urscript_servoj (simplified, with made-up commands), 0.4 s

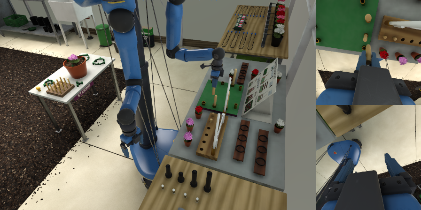R joints 52 -8 114 0 -105 -52, 266 -451 221, 0 0 -100, 0 -100 0, 94. L joints 5 -12 119 1 -107 9, 354 238 230, 0 -1 -100, 25 -97 1, 17. Torso joints 833. Base. Camera 837 -858 1097, -51 55 -66, 78 62 -8
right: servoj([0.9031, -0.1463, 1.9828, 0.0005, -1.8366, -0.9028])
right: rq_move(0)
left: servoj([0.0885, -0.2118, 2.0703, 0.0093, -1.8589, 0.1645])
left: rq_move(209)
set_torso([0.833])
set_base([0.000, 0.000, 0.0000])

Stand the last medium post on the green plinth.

right: servoj([0.9020, -0.1466, 1.9833, -0.0002, -1.8364, -0.9019])
left: servoj([0.4324, -0.2129, 2.0383, -0.0006, -1.8284, -0.1822])
left: rq_move(255)
set_base([0.000, 0.000, -0.0001])
